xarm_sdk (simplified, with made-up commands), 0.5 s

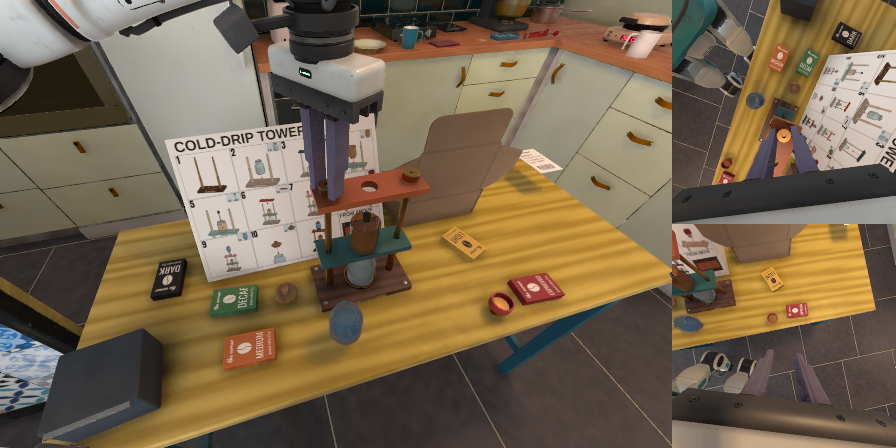R 344 -339 294, 21 2 -98, 7 -100 0, 39. L 458 68 280, 0 0 -100, 59 81 0, 25. Base. Head 8 46. Camera 150 12 522, 69 10 -72, 14 -99 0
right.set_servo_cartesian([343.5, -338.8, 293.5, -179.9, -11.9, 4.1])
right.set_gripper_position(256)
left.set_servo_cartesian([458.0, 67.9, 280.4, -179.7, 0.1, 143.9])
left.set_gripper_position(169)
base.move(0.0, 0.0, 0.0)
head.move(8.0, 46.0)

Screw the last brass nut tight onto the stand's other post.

right.set_servo_cartesian([343.3, -339.2, 293.5, -179.9, -11.9, 4.1])
left.set_servo_cartesian([457.9, 67.7, 280.4, -179.7, 0.1, 151.8])
left.set_gripper_position(308)
head.move(7.9, 46.0)
